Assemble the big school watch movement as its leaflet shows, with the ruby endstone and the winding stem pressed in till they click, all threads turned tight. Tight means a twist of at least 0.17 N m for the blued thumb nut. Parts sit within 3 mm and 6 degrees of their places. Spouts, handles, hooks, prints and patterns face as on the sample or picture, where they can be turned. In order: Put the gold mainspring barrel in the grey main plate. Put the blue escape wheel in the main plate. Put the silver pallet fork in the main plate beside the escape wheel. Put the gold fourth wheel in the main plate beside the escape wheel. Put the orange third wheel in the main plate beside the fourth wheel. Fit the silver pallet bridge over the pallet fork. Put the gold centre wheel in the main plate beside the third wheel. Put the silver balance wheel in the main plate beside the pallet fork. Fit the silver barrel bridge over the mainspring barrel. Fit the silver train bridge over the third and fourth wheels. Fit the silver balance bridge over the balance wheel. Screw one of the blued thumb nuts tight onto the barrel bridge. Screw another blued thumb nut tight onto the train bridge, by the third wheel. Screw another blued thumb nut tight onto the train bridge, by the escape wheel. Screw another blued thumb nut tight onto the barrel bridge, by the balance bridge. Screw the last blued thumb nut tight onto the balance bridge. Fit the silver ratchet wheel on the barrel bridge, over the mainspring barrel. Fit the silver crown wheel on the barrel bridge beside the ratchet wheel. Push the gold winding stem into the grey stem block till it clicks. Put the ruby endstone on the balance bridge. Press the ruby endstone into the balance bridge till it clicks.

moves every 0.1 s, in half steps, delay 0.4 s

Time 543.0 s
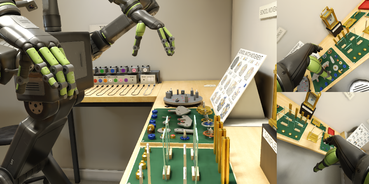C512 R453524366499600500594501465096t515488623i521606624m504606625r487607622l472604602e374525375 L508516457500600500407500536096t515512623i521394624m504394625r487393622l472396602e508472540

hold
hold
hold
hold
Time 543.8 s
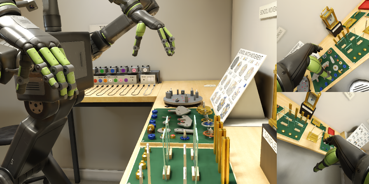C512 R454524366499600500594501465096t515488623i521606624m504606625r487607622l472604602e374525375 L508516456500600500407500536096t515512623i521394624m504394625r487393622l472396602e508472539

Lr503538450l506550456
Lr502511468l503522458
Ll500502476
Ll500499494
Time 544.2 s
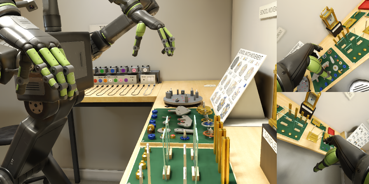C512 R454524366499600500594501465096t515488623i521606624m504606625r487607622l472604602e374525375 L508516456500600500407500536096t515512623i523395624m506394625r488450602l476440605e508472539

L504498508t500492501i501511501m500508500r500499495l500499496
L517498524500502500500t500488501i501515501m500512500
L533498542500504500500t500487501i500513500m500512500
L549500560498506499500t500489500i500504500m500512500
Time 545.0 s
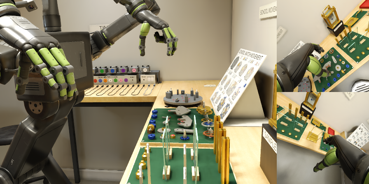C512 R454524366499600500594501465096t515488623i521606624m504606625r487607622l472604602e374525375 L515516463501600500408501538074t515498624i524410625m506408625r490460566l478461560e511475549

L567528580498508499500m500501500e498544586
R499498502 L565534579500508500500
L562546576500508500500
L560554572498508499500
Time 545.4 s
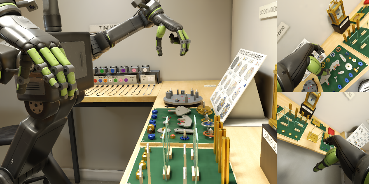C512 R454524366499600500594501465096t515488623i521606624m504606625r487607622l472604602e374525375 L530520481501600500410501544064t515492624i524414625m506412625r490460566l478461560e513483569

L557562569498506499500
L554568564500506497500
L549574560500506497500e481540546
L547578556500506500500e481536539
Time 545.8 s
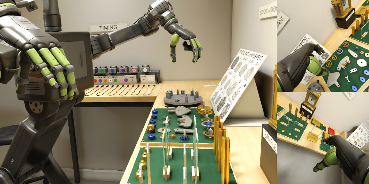C512 R454524366499600500594501465096t515488623i521606624m504606625r487607622l472604602e374525375 L544530497501600499413501550066t515494624i524413625m506413625r490460566l478461560e511494586

L546580555500504500500e482536535
L546582555498504499500
L544580554498504499500
L541576548500504497500
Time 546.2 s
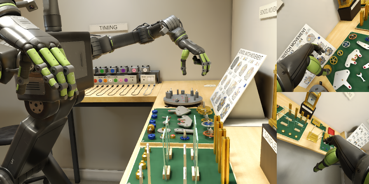C512 R454524366499600500594501465096t515488623i521606624m504606625r487607622l472604602e374525375 L554544508501600499415502553066t515494624i524413625m506413625r490460566l478461560e508501594

L533566539500504497500
L517548524
L505528509
L499510502500500500500
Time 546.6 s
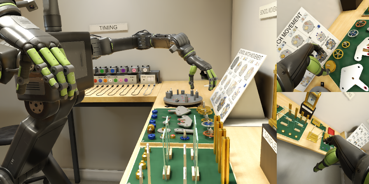C512 R454524366499600500594501465096t515488623i521606624m504606625r487607622l472604602e374525375 L565564521501600499418502557066t515494624i524413625m506413625r490460566l478461560e504511601

hold
hold
L499498502
hold
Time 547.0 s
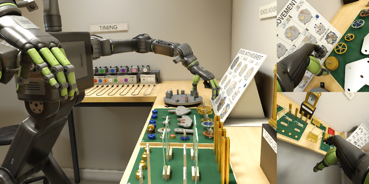C512 R454524366499600500594501465096t515488623i521606624m504606625r487607622l472604602e374525375 L568571523502600499418502558066t515494624i524413625m506413625r490460566l478461560e503513601

hold
L497496503
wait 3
L497514500
L497530497
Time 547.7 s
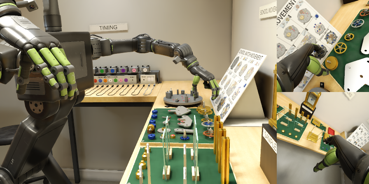C512 R454524366499600500594501465096t515488623i521606624m504606625r487607622l472604602e374525375 L567571524502600499418502558066t515494624i524413625m506413625r490460566l478461560e503514601

L495544496
L494548498500502500500e506510492
L496540499
L499524502
L497512503
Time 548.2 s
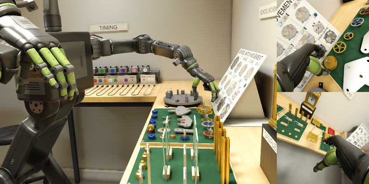C512 R454524366499600500594501465096t515488623i521606624m504606625r487607622l472604602e374525375 L567575523502600499418502558066t515494624i524413625m506413625r490460566l478461560e504515601

hold
hold
hold
Lt500495500i500505500m501505500
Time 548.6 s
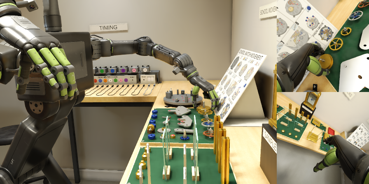C512 R454524366499600500594501465096t515488623i521606624m504606625r487607622l472604602e374525375 L567584523501600499419502558066t515494624i524413625m506413625r490460566l478461560e504517600

hold
Lt500495500i500505500m500505500
Lt500495500i500505500m500505500
Li500505500m500505500
Lt500501500i500505500m500501500
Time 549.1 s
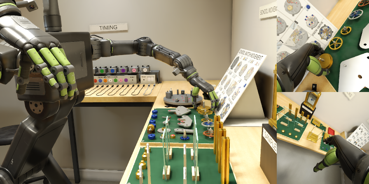C512 R454524366499600500594501465096t515488623i521606624m504606625r487607622l472604602e374525375 L566584523501600499419502558061t515492624i524416625m506415625r490460566l478461560e504517600

Lt500494500i499502500m500503499
L499498502t501485499i499505500m500506499r500500497l501500497
Lt501479497i499507499m500508498
Li499508499r500500497
Lt501480497i499511499m499511498r500500497l501499497
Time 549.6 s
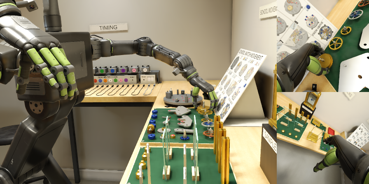C512 R454524366499600500594501465096t515488623i521606624m504606625r487607622l472604602e374525375 L567584523501600499419502559054t515490624i524421626m506420625r490460566l478461560e504517600

Lr500500497
L499494502r500500497
L499490502r500500497l500500498
L499484502
L499480502r500499497l500500498
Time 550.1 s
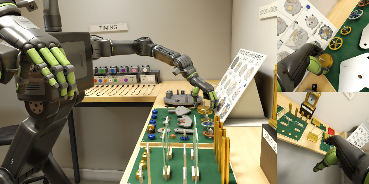C512 R454524366499600500594501465096t515488623i521606624m504606625r487607622l472604602e374525375 L567584523501600499419502558051t515487624i523421626m506420625r490460562l479460555e504517600

L499478502
L499478502
L499484502r499499499l500499499
hold
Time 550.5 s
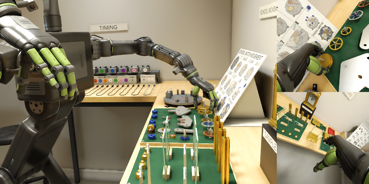C512 R454524366499600500594501465096t515488623i521606624m504606625r487607622l472604602e374525375 L567582523501600499419502559051t515487624i523421626m506420626r491460559l479460553e504516600

hold
Lr500498499l500499499
hold
L497488500
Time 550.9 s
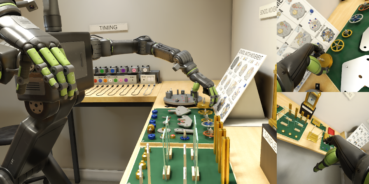C512 R454524366499600500594501465096t515488623i521606624m504606625r487607622l472604602e374525375 L567579523502600499419502558051t515487624i523421626m506420626r490459557l479460552e504516600

L497470500
L498448506
L497428516
L490432541500502500500
L482458573500506500500
L476482596499506502500
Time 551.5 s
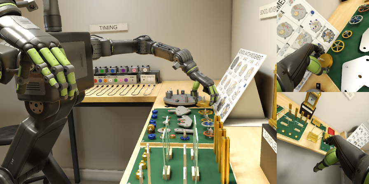C512 R454524366499600500594501465096t515488623i521606624m504606625r487607622l472604602e374525375 L567576523501600499419502558051t515487624i523421626m506420626r490457556l478458551e504515601

L475492604497506500500
L474496605498508499500
L474498605500508500500
L475498604500506500500
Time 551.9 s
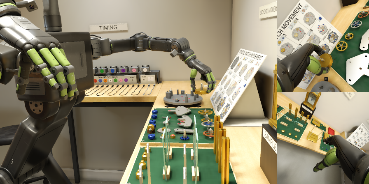C512 R454525366499600500594501465096t515488623i521606624m504606625r487607622l472604602e374525375 L564564534502600499420502561051t515487624i523421626m506420626r490457556l478458551e494512611

L475500604500506500500t500480497m501511497
L475506601500508500500
L476512596500506500500
L482528576500504500500
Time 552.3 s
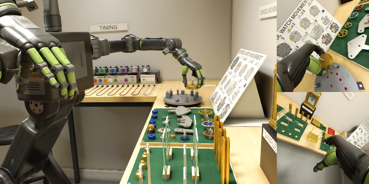C512 R454524366499600500594501465096t515488623i521606624m504606625r487607622l472604602e374525375 L560564554502600498423502564051t515487624i523421626m506420626r490457556l478458551e482514619

L490550544
L496558517503502500500
L499544504
L498524499
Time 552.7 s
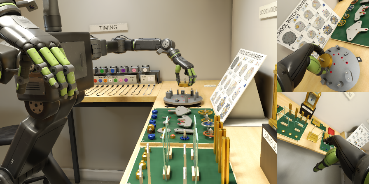C512 R454524366499600500594501465096t515488623i521606624m504606625r487607622l472604602e374525375 L554565576502600498426503568051t514487624i524421626m507420626r490457556l478458551e469514626

L498508499
hold
hold
hold
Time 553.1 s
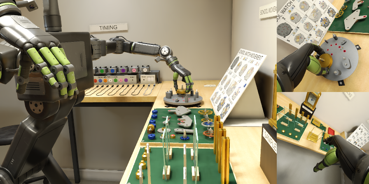C512 R454524366499600500594501465096t515488623i521606624m504606625r487607622l472604602e374525375 L553577582502600498428502569051t514487624i524421626m507420626r490457556l478458551e467514626

Lt503480497i499510498m499511497
hold
L500496497
hold
hold
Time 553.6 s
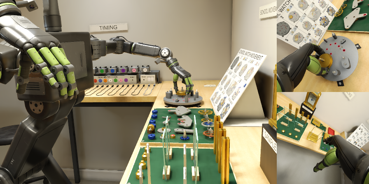C512 R454524366499600500594501465096t515488623i521606624m504606625r487607622l472604602e374525375 L553578582501600498428502569051t514487624i524421626m507420626r490457556l478458551e467514626

L500496500
hold
hold
L497498500
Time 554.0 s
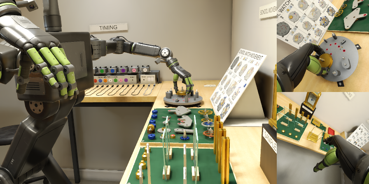C512 R454524366499600500594501465096t515488623i521606624m504606625r487607622l472604602e374525375 L553577582501600498428502569051t516487624i524421625m506420625r490457556l478458551e467514626

L496500505
hold
Lt500480497
L498500499
L498502499
L500504500
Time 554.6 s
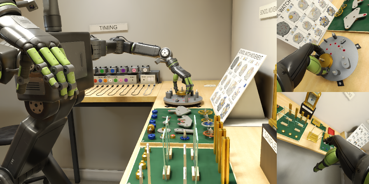C512 R454524366499600500594501465096t515488623i521606624m504606625r487607622l472604602e374525375 L553578582501600498428502569051t516487624i524421625m506420625r490457556l478458551e467514626

L500502500
L500502500
hold
hold
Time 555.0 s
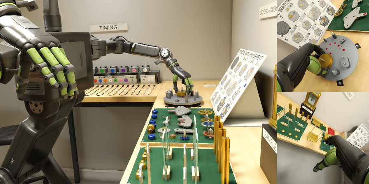C512 R454524366499600500594501465096t515488623i521606624m504606625r487607622l472604602e374525375 L553578582501600498428502569051t515487624i524421625m506420625r490457556l478458551e467514626

hold
L498500499
L498504499
L500504500
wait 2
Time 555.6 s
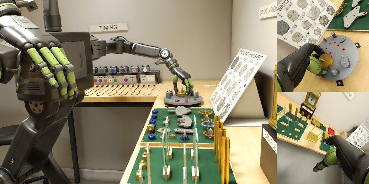C512 R454524366499600500594501465096t515488623i521606624m504606625r487607622l472604602e374525375 L553579582501600498428502569051t515487624i524421625m506420625r490457556l478458551e467514626

L500498500t501485498i500507499m500508498
Lt500495500i500502500m500503500
Lt500501500i500499500m500499500
Lt500503500i500497500m500496500
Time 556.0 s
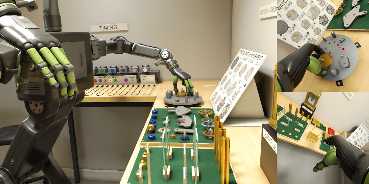C512 R454524366499600500594501465096t515488623i521606624m504606625r487607622l472604602e374525375 L553580582501600498428502569052t515488624i524421625m506420625r490457556l478458551e467515626

Lt500504500i500495500m500495500
Lt500504500i500494500m500495500r500502504l500502504
Lt500502500i500496500m500497500r500501503l500501503
Lm500499500r500502507l501502506
Lt500499500r500501504l501501503
L498488499r500500504l500500502
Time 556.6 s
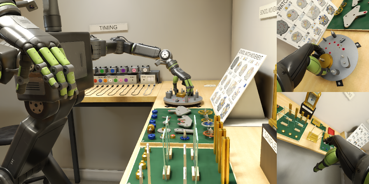C512 R454524366499600500594501465096t515488623i521606624m504606625r487607622l472604602e374525375 L553580582502600498428502569060t515491624i524417625m506416626r490457556l478458551e467514626

L498472499r500500502l500500502
L499450502r500500502
Re499500502 L499438502r500500502e492506504
L500444500r500500502l500500502
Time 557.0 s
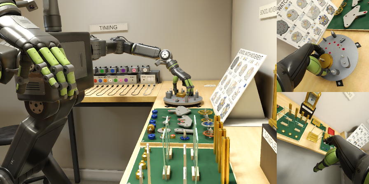C512 R454524366499600500594501465096t515488623i521606624m504606625r487607622l472604602e374525375 L553580582501600498428502569063t515493624i524414625m506414626r490459562l479461556e467515626

L500462500r500501501
L498484499r500501501
L500494500
L500498500
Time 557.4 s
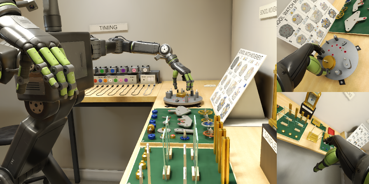C512 R454524366499600500594501465096t515488623i521606624m504606625r487607622l472604602e374525375 L553569583502600499427502569062t515492624i524414625m506414626r490459565l478461558e465515627

hold
hold
hold
hold
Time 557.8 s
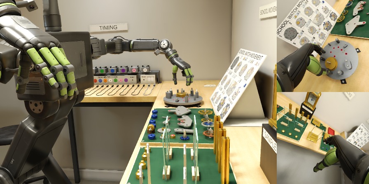C512 R454524366499600500594501465096t515488623i521606624m504606625r487607622l472604602e374525375 L553566583502600499427502569062t515492624i524414625m506414626r490460566l478461560e465515627

L500500500
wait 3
Li499499500m500501500
Lt500505501i498494501m499512496
Lt500512500i495487500m499530481
Lt500517499i493483499m499536463
Lt500515498i493487498m500527460
Li498493498m500511472
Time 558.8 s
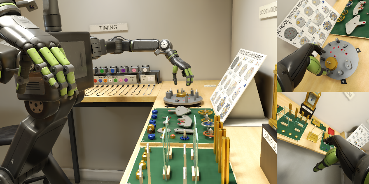C512 R454524366499600500594501465096t515488623i521606624m504606625r487607622l472604602e374525375 L553566583502600499427502569063t515492624i523414625m506415625r490460566l478461560e465515627

Li498498499m501504486
Lm501502493
Li499497499m501501496
L497498487t500489502i499512501
